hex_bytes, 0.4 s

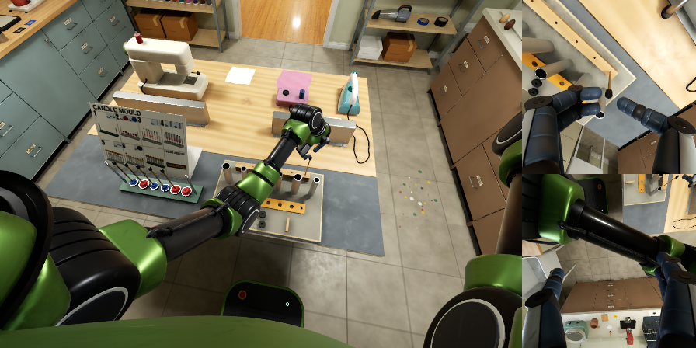R 372 182 65, 0 100 0, 18 0 98, 126, tips 0 -75 146, 12 74 147, -12 74 147. L 194 710 520, -1 100 -1, 89 2 45, 19, tips 0 19 129, 12 -17 130, -12 -18 130. Base. Head 10 59. Camera 1769, 0 86 52, 100 0 0

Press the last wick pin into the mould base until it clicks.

80080080080080080000080080080080080080080080080080180C93C800800800E468007E780C80081180580081E804800800800800800
